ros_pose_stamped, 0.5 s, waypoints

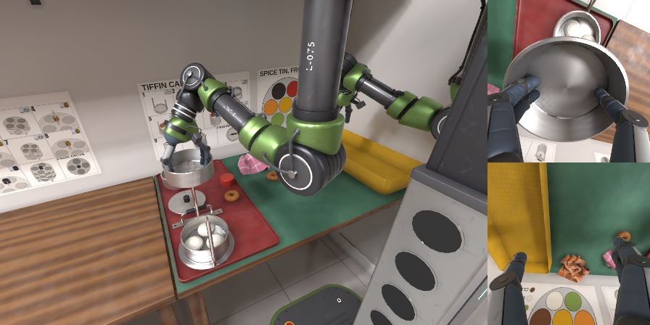R 417 -202 234, 18 0 -98, -17 99 -3, 126, tips 0 -75 146, 12 74 147, -12 74 147. L 350 401 236, 0 0 -100, -26 97 0, 82, tips 0 47 147, 12 -52 147, -12 -52 147. Base. Camera -228 466 570, 80 -33 -50, -40 -92 -4
right_pose: {position: {x: 0.4170, y: -0.2018, z: 0.2337}, orientation: {x: -0.085, y: 0.992, z: -0.009, w: 0.088}}
right_gripper: {position: 0.1261}
right_thumb: {thumb_x: 0.0000, thumb_y: -0.0749, thumb_z: 0.1456}
right_index: {index_x: 0.0115, index_y: 0.0736, index_z: 0.1467}
right_middle: {middle_x: -0.0115, middle_y: 0.0737, middle_z: 0.1467}
left_pose: {position: {x: 0.3502, y: 0.4010, z: 0.2362}, orientation: {x: -0.132, y: 0.991, z: 0.001, w: 0.001}}
left_gripper: {position: 0.0819}
left_thumb: {thumb_x: 0.0000, thumb_y: 0.0471, thumb_z: 0.1467}
left_index: {index_x: 0.0115, index_y: -0.0519, index_z: 0.1468}
left_middle: {middle_x: -0.0115, middle_y: -0.0520, middle_z: 0.1468}
base: {forward: 0.0000, left: 0.0000, turn_left: 0.000}

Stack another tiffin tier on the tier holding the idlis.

right_pose: {position: {x: 0.4168, y: -0.2020, z: 0.2337}, orientation: {x: -0.085, y: 0.992, z: -0.009, w: 0.088}}
left_pose: {position: {x: 0.2632, y: 0.3980, z: 0.2289}, orientation: {x: -0.232, y: 0.973, z: 0.001, w: -0.002}}
left_gripper: {position: 0.1261}
left_thumb: {thumb_x: 0.0000, thumb_y: 0.0815, thumb_z: 0.1368}
left_index: {index_x: 0.0115, index_y: -0.0852, index_z: 0.1350}
left_middle: {middle_x: -0.0115, middle_y: -0.0880, middle_z: 0.1338}
